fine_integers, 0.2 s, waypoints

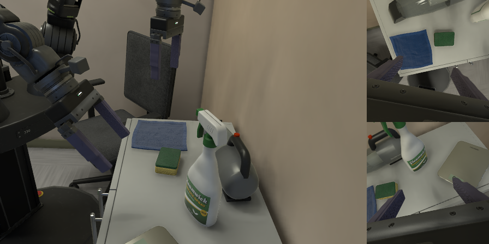R 546 -158 193, 60 19 -78, 28 -96 -2, 110. L 516 134 279, 0 0 -100, 0 -100 0, 110. Camera 846 -559 539, -31 82 -49, 92 39 8
54551,-15806,19267,-28309,-3959,-9960,11000,51633,13428,27862,-31410,-9,12,11000

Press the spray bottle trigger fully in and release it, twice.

55884,-15283,19097,-27356,-4572,-11248,11000,51643,13418,27856,-31413,-9,-2,11000
